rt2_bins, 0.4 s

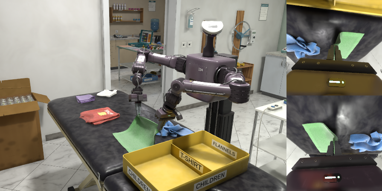R 482 -137 961, 14 34 -93, -99 8 -12, 3. L 484 111 961, 14 -34 -93, 99 6 12, 3. Base. Camera 1244 1192 1576, -49 -82 -31, -86 51 2

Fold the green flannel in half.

0 139 128 131 128 127 128 255 139 128 131 130 127 128 254 128 128 128
